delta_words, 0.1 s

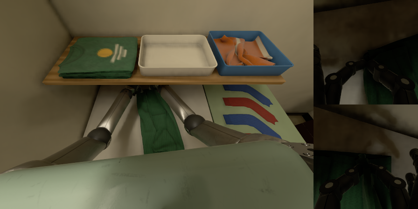R -19 718 597, -8 88 47, 93 -10 35, 0, tips 0 -10 146, 23 78 145, 0 8 148, -23 77 145. L -163 734 572, -4 87 49, 98 13 -16, 0, tips 0 11 144, 23 -84 143, 0 -6 146, -23 -86 142. Base. Head -6 59. Camera 1510, 0 86 52, 100 0 0

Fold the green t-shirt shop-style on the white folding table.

R right 11 up 11 away 2 cw 1 close 1t500533477i500500500m500451459r500501500 L right 0t500469481i500495496m500544463r500499500 B500500500
